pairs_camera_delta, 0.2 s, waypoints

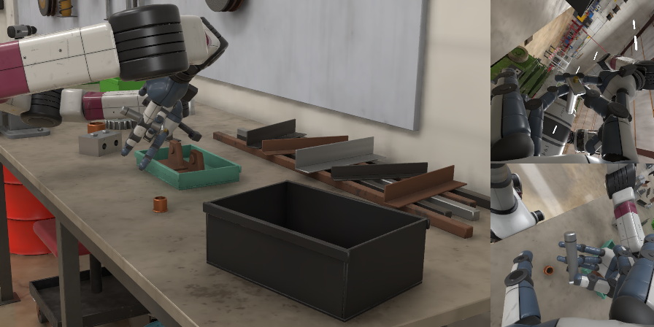R -215 -98 1429, -59 51 63, 7 -74 67, 126, tips 0 -75 145, 23 103 129, 0 73 147, -23 102 130. L -184 -78 1456, -6 29 -96, 55 -79 -27, 11, tips 0 17 143, 23 -89 140, 0 -11 146, -23 -82 144. Camera 470, 1 -97 -25

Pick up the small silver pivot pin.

R: position x=+29 y=-18 z=-23 rotation rx=-2.4 ry=+5.1 rz=+2.3 thumb thumb_x=+0 thumb_y=-1 thumb_z=+0 index index_x=+0 index_y=+1 index_z=+0 middle middle_x=+0 middle_y=+0 middle_z=+0 ring ring_x=+0 ring_y=+0 ring_z=+0 | L: position x=+2 y=-3 z=+1 rotation rx=-0.1 ry=-0.4 rz=+0.7 grip=-10 thumb thumb_x=+0 thumb_y=-20 thumb_z=-9 index index_x=+0 index_y=-1 index_z=+0 middle middle_x=+0 middle_y=+36 middle_z=-23 ring ring_x=+0 ring_y=+0 ring_z=+0
